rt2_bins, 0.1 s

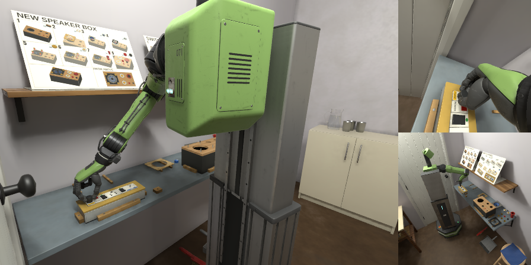R 290 -404 836, 0 1 -100, 99 -12 0, 14, tips 15 32 124, 24 61 125, 6 61 125, -10 40 60. Base. Camera 311 381 1271, -52 -82 -25, -85 53 3

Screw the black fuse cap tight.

0 128 129 128 127 129 95 255 129 130 127 128 127 127 128 127 127 128 128 127 128 128 128
